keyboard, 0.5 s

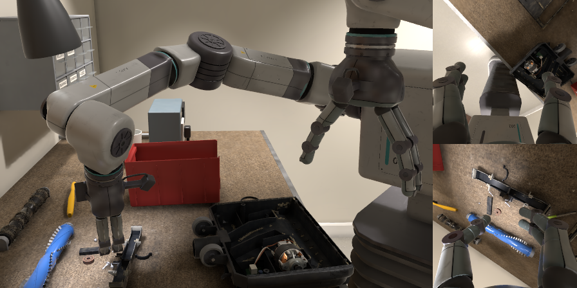R -200 390 671, -15 92 37, 37 40 -84, 48, tips 0 -33 145, 12 32 146, -12 32 146. L 189 205 526, 0 100 0, -74 0 68, 126, tips 0 75 145, 12 -74 147, -12 -74 147. Camera 486, 0 31 95, 100 0 0

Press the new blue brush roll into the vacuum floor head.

R> a28 f2 w6 q19
